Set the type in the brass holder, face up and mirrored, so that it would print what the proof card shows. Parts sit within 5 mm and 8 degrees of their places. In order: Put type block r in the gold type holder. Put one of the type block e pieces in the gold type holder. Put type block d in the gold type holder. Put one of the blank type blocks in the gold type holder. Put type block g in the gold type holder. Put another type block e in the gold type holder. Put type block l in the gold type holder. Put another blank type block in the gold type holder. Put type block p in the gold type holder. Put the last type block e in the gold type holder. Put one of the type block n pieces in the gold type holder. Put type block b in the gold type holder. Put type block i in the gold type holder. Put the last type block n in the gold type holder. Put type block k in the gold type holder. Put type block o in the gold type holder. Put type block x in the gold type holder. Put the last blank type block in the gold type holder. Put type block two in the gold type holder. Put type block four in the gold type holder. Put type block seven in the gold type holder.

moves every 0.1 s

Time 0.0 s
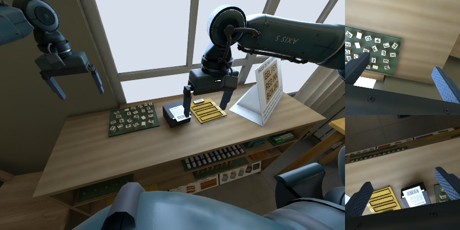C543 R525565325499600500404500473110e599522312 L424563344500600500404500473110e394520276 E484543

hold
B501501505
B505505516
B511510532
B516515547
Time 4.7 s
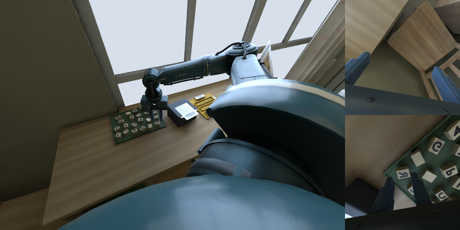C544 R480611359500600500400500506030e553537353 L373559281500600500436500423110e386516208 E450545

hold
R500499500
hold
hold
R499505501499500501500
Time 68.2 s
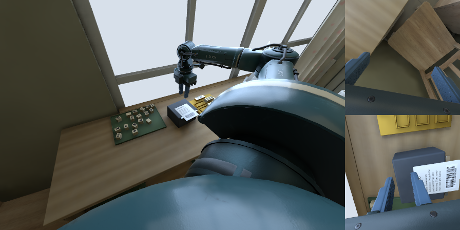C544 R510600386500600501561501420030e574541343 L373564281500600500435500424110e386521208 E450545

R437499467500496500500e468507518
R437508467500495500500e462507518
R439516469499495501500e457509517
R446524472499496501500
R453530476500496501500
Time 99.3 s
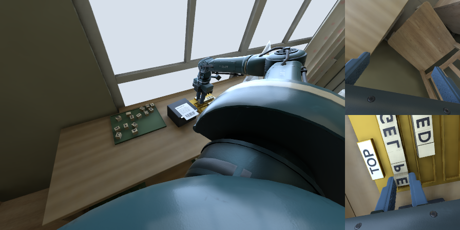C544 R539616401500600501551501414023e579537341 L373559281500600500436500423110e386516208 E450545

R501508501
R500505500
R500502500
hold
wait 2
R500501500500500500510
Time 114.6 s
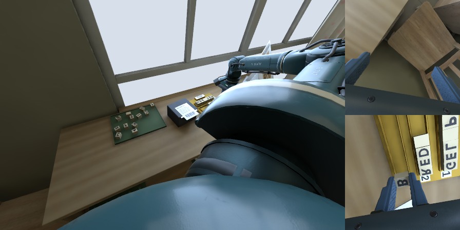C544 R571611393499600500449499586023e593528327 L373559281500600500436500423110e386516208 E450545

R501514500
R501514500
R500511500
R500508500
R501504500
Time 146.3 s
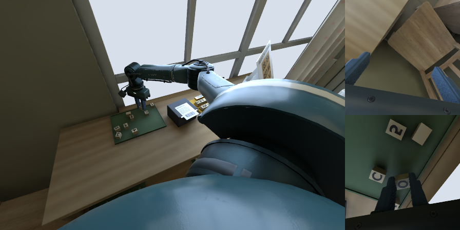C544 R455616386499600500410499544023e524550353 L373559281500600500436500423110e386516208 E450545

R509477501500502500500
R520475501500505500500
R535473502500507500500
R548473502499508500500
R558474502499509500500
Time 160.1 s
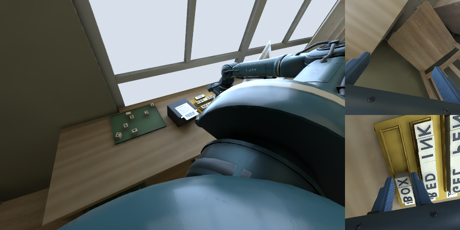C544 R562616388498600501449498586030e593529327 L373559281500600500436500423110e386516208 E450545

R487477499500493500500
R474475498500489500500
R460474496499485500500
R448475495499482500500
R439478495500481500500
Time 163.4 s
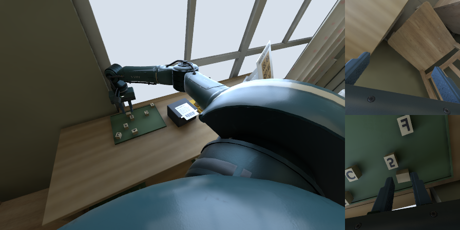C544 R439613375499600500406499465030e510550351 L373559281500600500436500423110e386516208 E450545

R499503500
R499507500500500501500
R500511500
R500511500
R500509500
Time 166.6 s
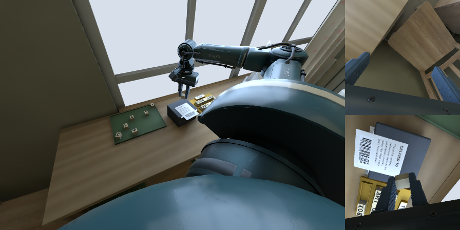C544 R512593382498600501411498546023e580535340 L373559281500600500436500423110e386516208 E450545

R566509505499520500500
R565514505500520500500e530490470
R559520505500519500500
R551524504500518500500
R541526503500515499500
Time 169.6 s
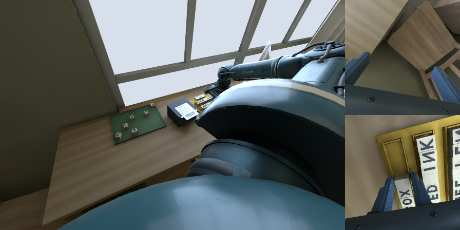C544 R559618386499600500449500586030e593529328 L373559281500600500436500423110e386516208 E450545

hold
R500496499
R500489500
R497482499501501500500
R491476497501502500500e505500494
R480472493500504500500
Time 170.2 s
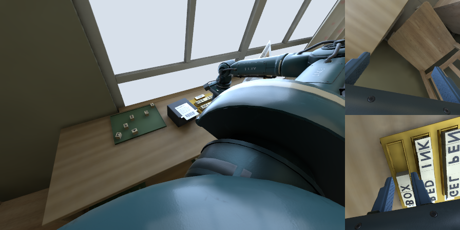C544 R557611385499600500450499587030e594529325 L373559281500600500436500423110e386516208 E450545

R467470489500505500500
R456472484500506500500
R447475481500507500500
R442480480499507500500
R439486479499507500500
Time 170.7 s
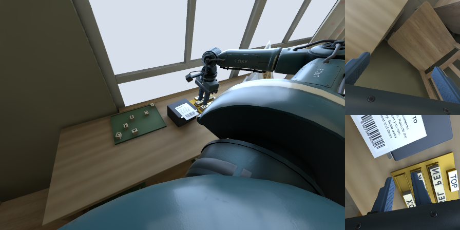C544 R536598378499600501459499591030e591530329 L373559281500600500436500423110e386516208 E450545

R438492478500508500500
R438496478500508500500
R438500478500507500500
R438503478500507500500
R438507478500508501500
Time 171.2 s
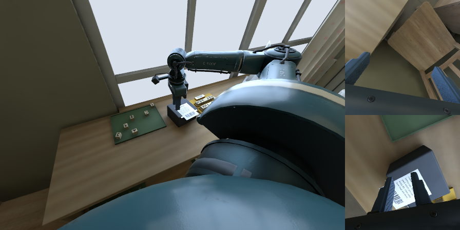C544 R500596364499600500473500596030e573538345 L373559281500600500436500423110e386516208 E450545

R438509478500508501500e450514524
R439512478500507500500e445511521
R439513479500507500500e443514516
R440516479500507501500e441517510
R440518479500507501500e441515505
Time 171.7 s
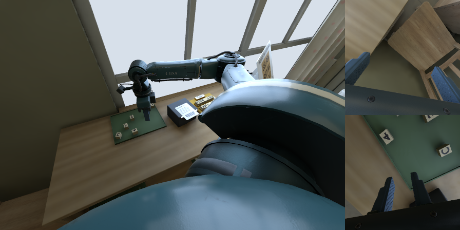C544 R470601354499600500485500599030e543545354 L373559281500600500436500423110e386516208 E450545

R443519479500507501500
R446519481500507501500
R454518483500506500500
R462515486500505500500
R471511490500504501500
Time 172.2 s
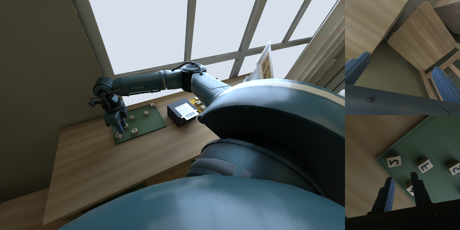C544 R442611343500600500497500600030e516552352 L373559281500600500436500423110e386516208 E450545

R480507493
R488504496500501501500
hold
hold
hold
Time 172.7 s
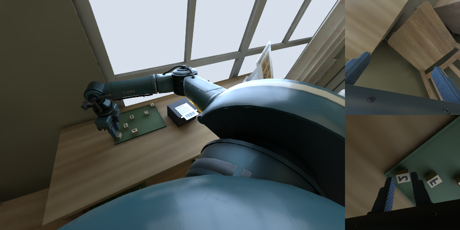C544 R435613340499600500501500600030e510554350 L373559281500600500436500423110e386516208 E450545

hold
R500503501501500500500
R500507501
R500511500
R501512500
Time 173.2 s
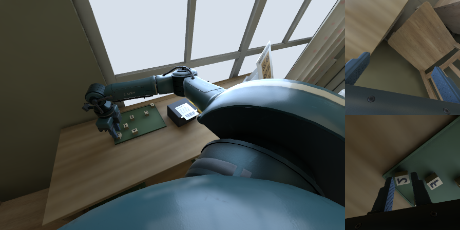C544 R435616341499600501501499600030e510555349 L373559281500600500436500423110e386516208 E450545

R500510500
R500506500
hold
hold
R500500500500500500470
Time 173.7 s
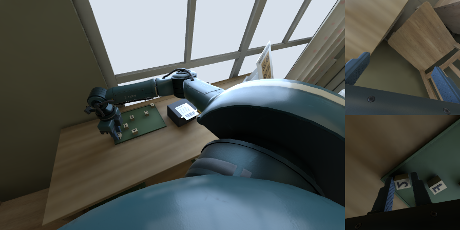C544 R435619341499600501501499600030e510556349 L373559281500600500436500423110e386516208 E450545

hold
hold
hold
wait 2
R500495500
R500490500
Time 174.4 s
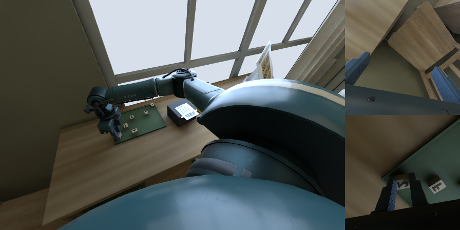C544 R435618341499600500501500600023e510556349 L373559281500600500436500423110e386516208 E450545

R500484500
R501481501
R510479504500499499500
R522479508500497499500
R536478513500495500500
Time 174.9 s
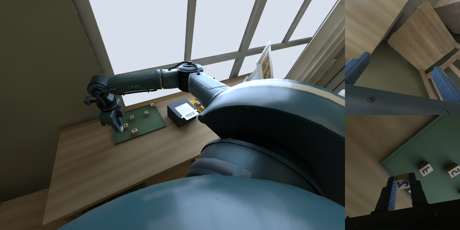C544 R441607343499600501498499600023e515551352 L373559281500600500436500423110e386516208 E450545

R549479517499493500500
R558480520499492499500
R564482522500492499500
R566484523500492499500
R567486523500492499500
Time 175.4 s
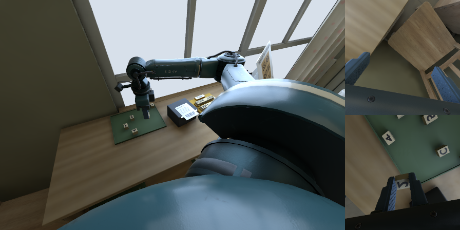C544 R470598353499600501485499599023e546544354 L373559281500600500436500423110e386516208 E450545

R567488523500492499500
R567490523499492500500
R567492523499492500500
R567494523500492499500
R567497524500491499500
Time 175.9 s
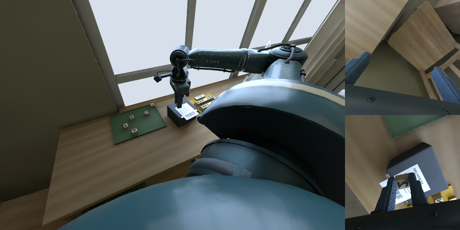C544 R505593366499600501470499595023e577536342 L373559281500600500436500423110e386516208 E450545

R567500524500491499500e540487468
R567505523500492500500
R565511523500492500500
R561519521500492499500
R552525518500493499500
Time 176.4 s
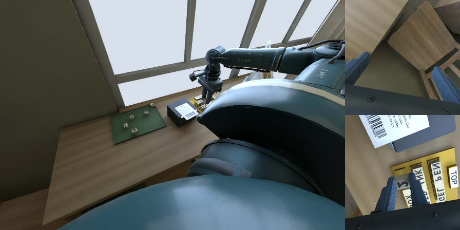C544 R543599379499600500455499589023e593529326 L373559281500600500436500423110e386516208 E450545

R539528513500494500500
R528528510501495500500
R517523506501496500500
R509516503
R504508501500499500500
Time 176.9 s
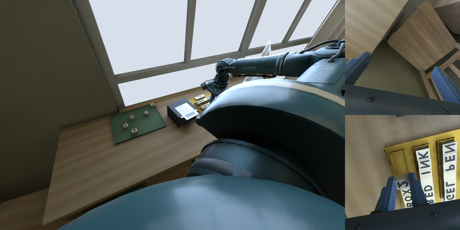C544 R554610383499600501449499586023e594528325 L373559281500600500436500423110e386516208 E450545

hold
hold
hold
R500503500e500505501
R500506500
R500509500
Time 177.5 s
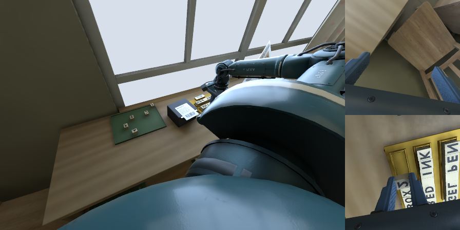C544 R554612383499600501449499586023e595529325 L373559281500600500436500423110e386516208 E450545

R501511500
R501511501
R501511501
R501508501
R501505500
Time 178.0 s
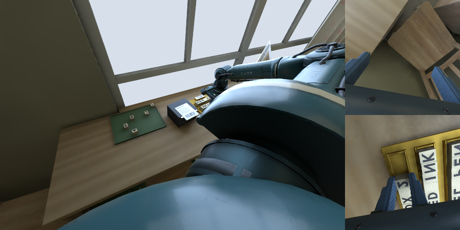C544 R555618384499600501449499586023e593530327 L373559281500600500436500423110e386516208 E450545

R500503500
hold
hold
R500501500499500501510
R500501500500500501507
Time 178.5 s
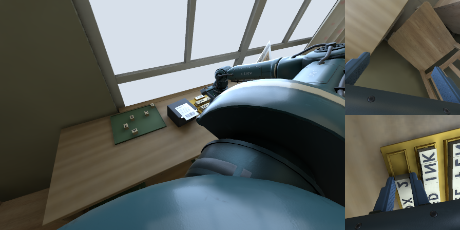C544 R555619384498600500449499586031e593530327 L373559281500600500436500423110e386516208 E450545

R500500500500500500500
hold
R500499500
R500494500
R499486500500501500500
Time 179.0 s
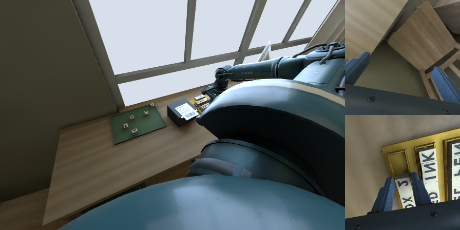C544 R555618383499600500449499586030e593530327 L373559281500600500436500423110e386516208 E450545

R494477499500506500500
R487471496500511500500
R474468491500517500500
R461467486500521499500
R448471483500524499500
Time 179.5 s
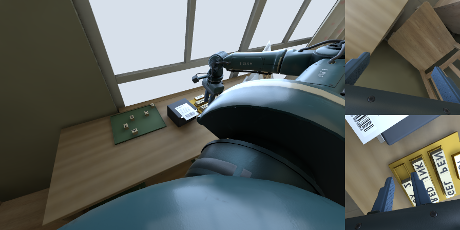C544 R541601379499600501474499597030e594529326 L373559281500600500436500423110e386516208 E450545

R441477480500526500500
R437484478500527500500
R435491478500527500500
R434499478500527500500
R434505477500527500500
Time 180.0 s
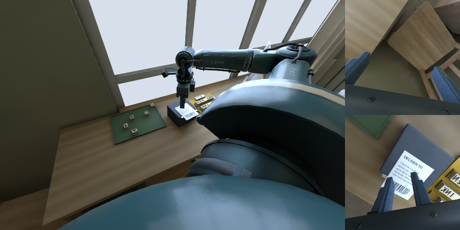C544 R507595367500600501523499597030e581534339 L373559281500600500436500423110e386516208 E450545

R435511477500527501500
R436515478500527501500e449517527
R437520479500527501500e444517523
R439523479500527500500e442517518
R444525480500526500500
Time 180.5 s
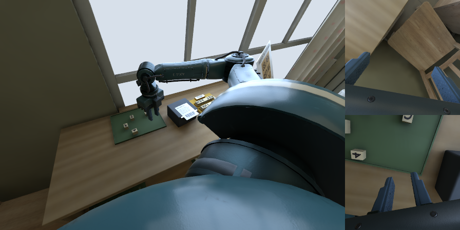C544 R477603356500600500562500578030e552544353 L373559281500600500436500423110e386516208 E450545

R448524482500524501500
R456520484500520501500
R464516487500516501500
R474510492501511501500
R483505495500507500500
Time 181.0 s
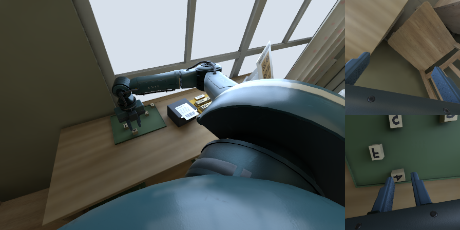C544 R454613348500600501585500552030e530552354 L373559281500600500436500423110e386516208 E450545

R492502497500504500500
hold
hold
hold
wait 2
R500503500
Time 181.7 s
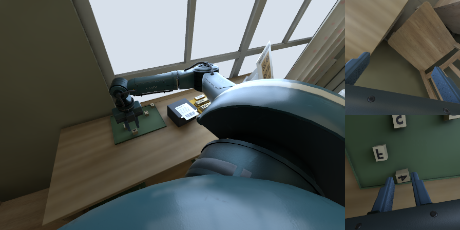C544 R453613348500600500587500550030e528552354 L373559281500600500436500423110e386516208 E450545

R500507500500499501500
R500511500
R500512500
R500509500
R500505500
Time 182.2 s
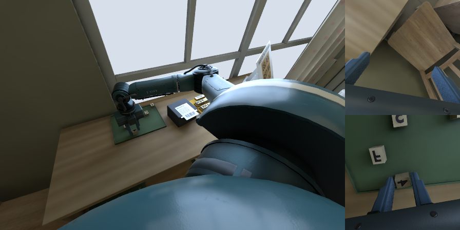C544 R453618347499600500586501551030e528554353 L373559281500600500436500423110e386516208 E450545

R500502500
hold
R500500500500500500470
hold
hold
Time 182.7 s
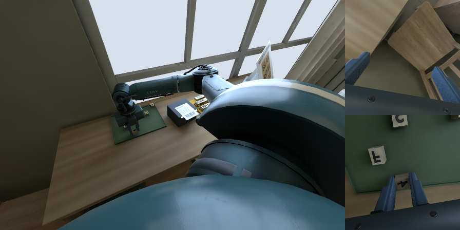C544 R453619347499600500586501551023e528554353 L373559281500600500436500423110e386516208 E450545

hold
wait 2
R500495500
R500490500
R499485501
R501481501
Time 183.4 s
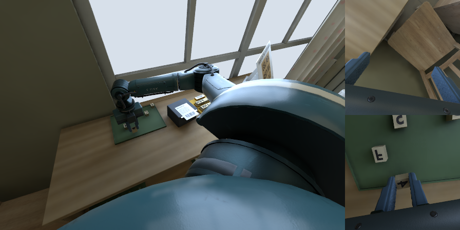C544 R453614348499600501586501551023e528553353 L373559281500600500436500423110e386516208 E450545

R509478503500495499500
R519476506500489499500
R532474511500483500500
R544473515500479500500
R554474518499476499500
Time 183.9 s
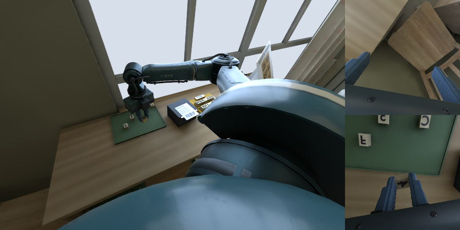C544 R466602352499600501572500569023e542546354 L373559281500600500436500423110e386516208 E450545

R559475519499474499500
R562479520500473499500
R563482521500473500500
R564486522500473500500
R564489521500473499500
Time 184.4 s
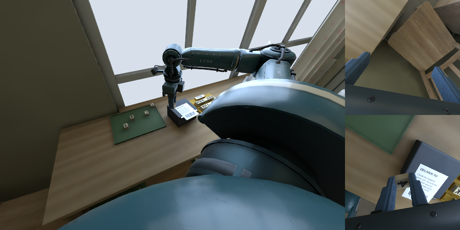C544 R502591364498600501526500596023e573537345 L373559281500600500436500423110e386516208 E450545

R565494521500473499500
R565499522500473499500e539489468
R564507522500473500500
R561515521500473500500
R555525518500475499500
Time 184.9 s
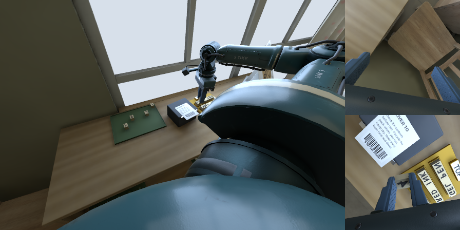C544 R536594376499600501478499598023e592530328 L373559281500600500436500423110e386516208 E450545

R546532515500476499500
R534533511500480500500
R523531508500484500500
R514524505501488500500
R507517502501492500500
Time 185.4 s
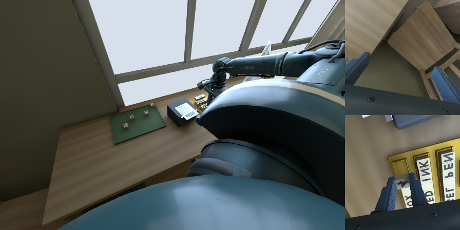C544 R550609381499600501450499586023e594528325 L373559281500600500436500423110e386516208 E450545

R503508501
hold
R500500500
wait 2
R501503500499500500500
R501506500498499501500e500505501
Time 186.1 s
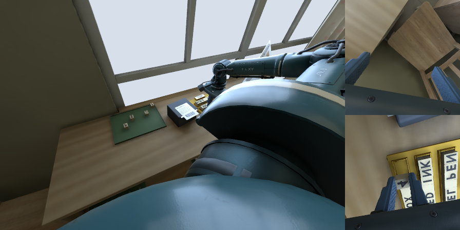C544 R550611381499600501449499586023e594528326 L373559281500600500436500423110e386516208 E450545

R501509500
R500511500
R501512500
R501510501
R501507501
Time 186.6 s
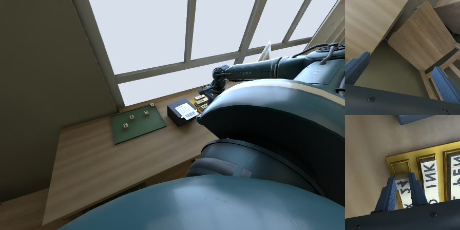C544 R551617381498600499448500585023e593530327 L373559281500600500436500423110e386516208 E450545

R500505500
hold
R500501500
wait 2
R500501500500500500510
R500501500500500500507
